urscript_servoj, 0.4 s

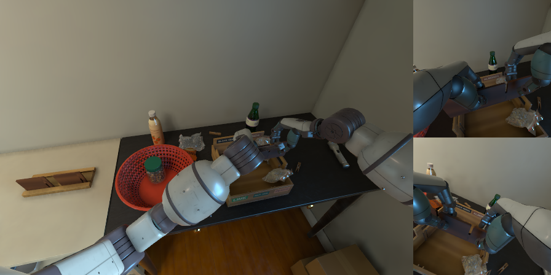R joints 61 50 -56 104 61 -52 24, 711 -153 981, -2 24 -97, 90 43 9, 30, tips 21 33 153, 30 83 155, 6 83 154. L joints 36 12 -42 115 -9 -86 76, 662 -52 971, 30 -34 -89, -89 -44 -14, 0, tips 22 -46 153, 31 -67 154, 5 -67 154. Torso joints 545. Base. Head 12 44. Camera 140 17 1528, 70 15 -69, 21 -98 0
servoj([1.0613, 0.8784, -0.9837, 1.8131, 1.0723, -0.9022, 0.4264]) # right
rq_move(191) # right
set_thumb([0.021, 0.033, 0.153]) # right
set_index([0.030, 0.083, 0.155]) # right
set_middle([0.006, 0.083, 0.154]) # right
servoj([0.6218, 0.2176, -0.7244, 2.0112, -0.1586, -1.5066, 1.3285]) # left
rq_move(254) # left
set_thumb([0.022, -0.046, 0.153]) # left
set_index([0.031, -0.067, 0.154]) # left
set_middle([0.005, -0.067, 0.154]) # left
set_torso([0.545])
set_base([0.000, 0.000, 0.0000])
set_head([0.2108, 0.7676])

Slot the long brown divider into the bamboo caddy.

servoj([1.0610, 0.8780, -0.9840, 1.8121, 1.0719, -0.9022, 0.4264]) # right
rq_move(205) # right
set_thumb([0.021, 0.036, 0.153]) # right
set_index([0.030, 0.079, 0.155]) # right
set_middle([0.006, 0.079, 0.154]) # right
rq_move(255) # left
set_thumb([0.025, -0.068, 0.145]) # left
set_index([0.029, -0.053, 0.148]) # left
set_middle([0.006, -0.060, 0.150]) # left
set_base([0.000, 0.000, 0.0004])
set_head([0.2083, 0.7676])
